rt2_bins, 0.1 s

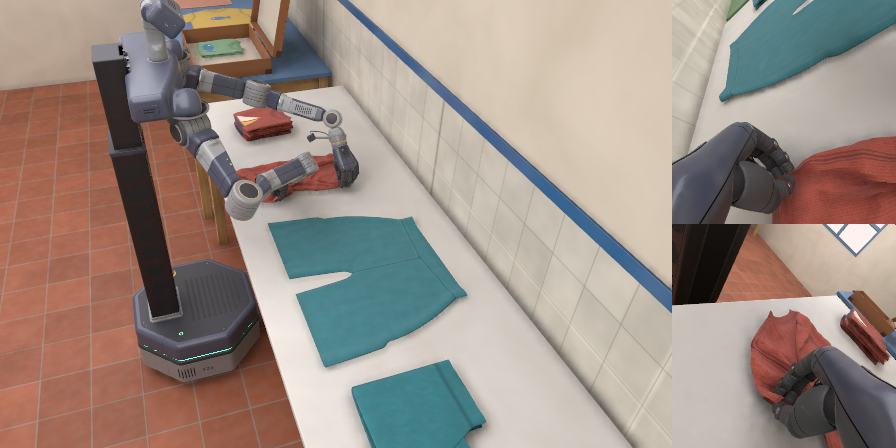R 352 -172 15, -4 10 -99, -41 90 11, 0, tips 15 42 123, 21 57 125, 4 56 124, -13 53 122, -27 55 110. L 597 -153 15, -1 5 -100, -16 99 5, 0, tips 16 -44 122, 21 -58 125, 4 -57 124, -13 -53 122, -28 -55 109. Base. Camera -24 -1840 1226, 26 74 -62, 95 -33 1

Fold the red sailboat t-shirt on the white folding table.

0 128 128 128 128 128 128 255 128 128 128 128 128 128 128 128 128 128 128 128 128 128 128 128 128 128 128 128 128 255 128 128 128 128 128 128 128 128 128 128 128 128 128 128 128 128 128 128
